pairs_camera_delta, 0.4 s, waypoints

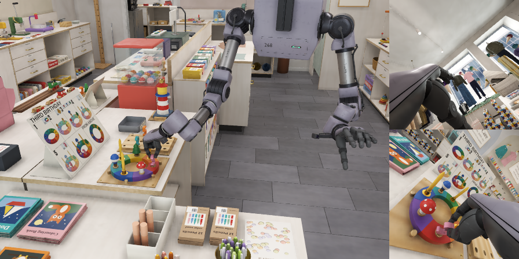R -180 107 1487, -3 82 57, -91 -26 32, 1, tips 14 34 125, 21 56 126, 5 45 64, -12 42 57, -28 39 52. L 479 80 1064, -8 77 -63, 3 63 77, 96, tips 15 12 123, 26 -105 124, 5 -106 125, -16 -106 122, -40 -102 103. Base. Camera 779, -1 -91 -41

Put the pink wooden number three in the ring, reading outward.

R: position x=+1 y=+1 z=+1 rotation rx=+0.2 ry=+0.4 rz=-0.8 grip=+3 thumb thumb_x=+0 thumb_y=-2 thumb_z=+0 index index_x=+0 index_y=+3 index_z=+0 middle middle_x=+0 middle_y=+0 middle_z=+0 ring ring_x=+0 ring_y=+0 ring_z=+1 little little_x=+0 little_y=-1 little_z=+1 | L: position x=+0 y=+0 z=+0 rotation rx=+0.5 ry=-0.4 rz=+0.2 | base forward=+0 left=+0 turn_left=+0.0
